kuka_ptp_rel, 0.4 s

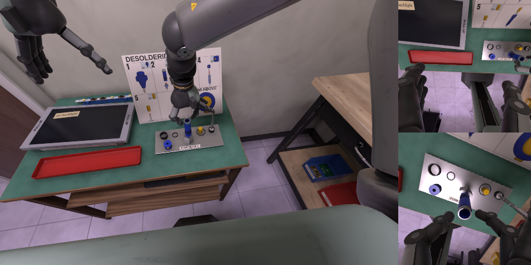R joints 132 3 -130 102 -46 35 -111, 499 -5 156, 0 0 -100, 47 -88 0, 35, tips 0 -27 144, 23 103 129, 0 26 146, -23 98 133. L joints 156 28 -137 96 -81 53 -132, 498 257 371, 0 0 -100, 0 -100 0, 126, tips 0 76 145, 23 -74 147, 0 -74 147, -23 -74 147. Torso joints 643. Camera 127 -7 580, 58 -7 -81, -11 -99 0

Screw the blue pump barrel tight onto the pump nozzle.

R: PTP_REL {A1 0.05, A2 -1.60, A3 -2.76, A4 0.44, A5 3.75, A6 -0.88, A7 -24.33}
R: GRIP(35.1)
L: PTP_REL {A1 -0.07, A2 0.12, A3 0.08, A4 0.18, A5 0.10, A6 -0.15, A7 0.20}
SET_torso({t1 1.1})
